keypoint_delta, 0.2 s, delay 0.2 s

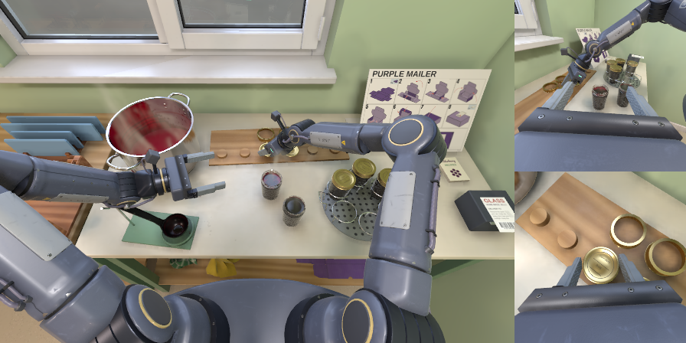R 41 715 619, -44 79 42, 70 0 72, 66. L -113 542 390, 92 15 36, 36 0 -93, 96. Base. Head 0 54. Camera 756, 0 82 58, 100 0 0

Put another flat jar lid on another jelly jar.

R530448490498501446446501471 L500500500 B500500500 E501500
